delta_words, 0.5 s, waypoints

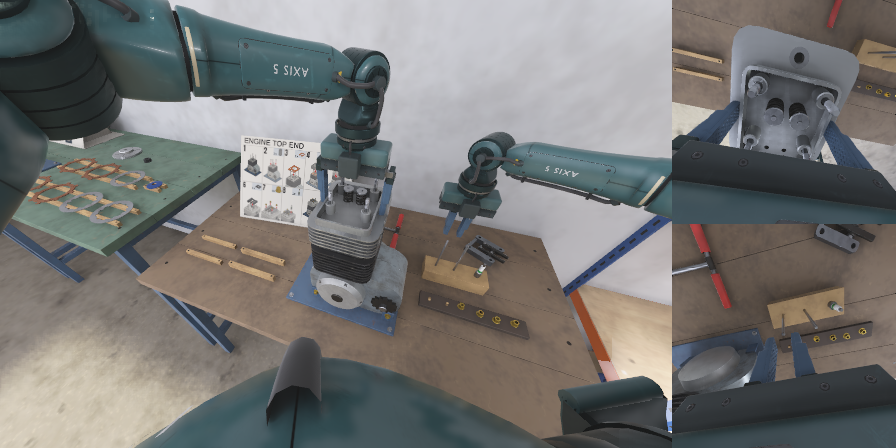R 297 397 405, 1 100 0, 94 -1 -34, 20. L 33 269 356, 0 100 0, 94 0 -34, 110. Base. Head -7 43. Camera 582, 0 68 73, 100 0 0

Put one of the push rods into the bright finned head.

R left 1 down 38 tipleft 1 L up 53 tipaway 0 B500500500 E501500
